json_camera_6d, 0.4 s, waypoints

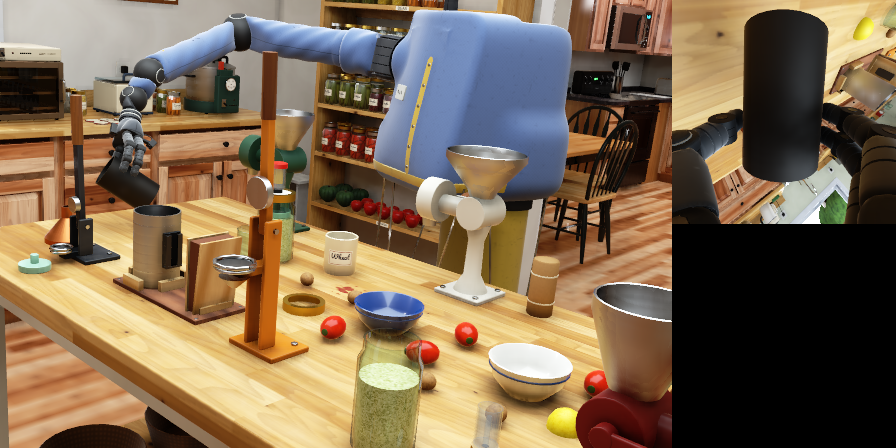R -570 -127 2074, 1 86 -52, 61 -41 -67, 82, tips 0 -55 176, 15 50 178, -15 50 178. Base. Camera 591, 8 -96 -25
{"arm": {"position": [-0.570, -0.127, 2.074], "rotation": [0.789, 0.311, 0.530, 0.614, -0.412, -0.673], "gripper": 0.082, "thumb": [0.000, -0.055, 0.176], "index": [0.015, 0.050, 0.178], "middle": [-0.015, 0.050, 0.178]}, "base": [0.000, 0.000, 0.000]}

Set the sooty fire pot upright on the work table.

{"arm": {"position": [-0.539, -0.128, 2.065], "rotation": [0.500, 0.599, 0.625, 0.865, -0.326, -0.380], "gripper": 0.068, "thumb": [0.000, -0.034, 0.175], "index": [0.015, 0.033, 0.176], "middle": [-0.015, 0.032, 0.176]}, "base": [0.000, 0.000, 0.000]}
